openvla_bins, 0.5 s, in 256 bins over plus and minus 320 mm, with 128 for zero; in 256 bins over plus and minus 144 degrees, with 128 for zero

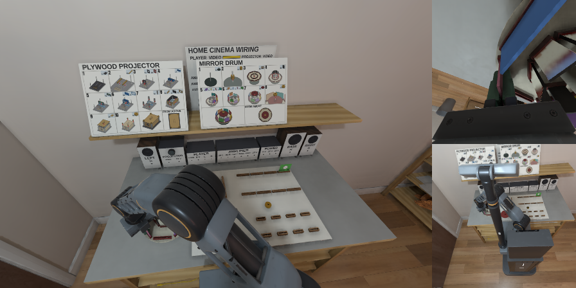R -277 327 633, 0 78 63, 66 -47 58, 2. Base. Head -6 39. Camera 740, 0 -78 -63

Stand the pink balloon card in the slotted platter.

128 128 128 128 128 128 36 128 128 128 128 128
